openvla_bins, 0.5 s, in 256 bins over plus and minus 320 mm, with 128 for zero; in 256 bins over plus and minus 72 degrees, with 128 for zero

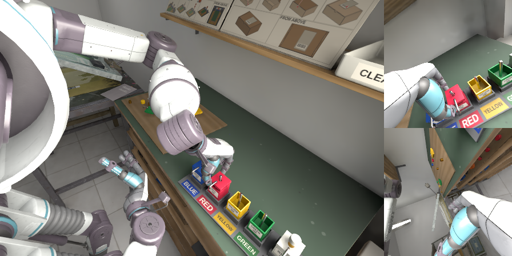R -242 99 640, -69 -72 7, 9 2 100, 119, tips 21 -14 152, 30 130 154, 6 130 154. L 78 149 634, 1 79 61, -76 40 -51, 28, tips 21 -25 153, 22 -89 155, 9 -56 78. Base. Camera 1395, 3 -77 -63

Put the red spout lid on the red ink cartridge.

128 128 128 128 128 128 255 128 128 128 128 128 128 128 128 128 127 130 130 127 128 128 26 128 128 128 128 128 128 128 128 128 128 128 128
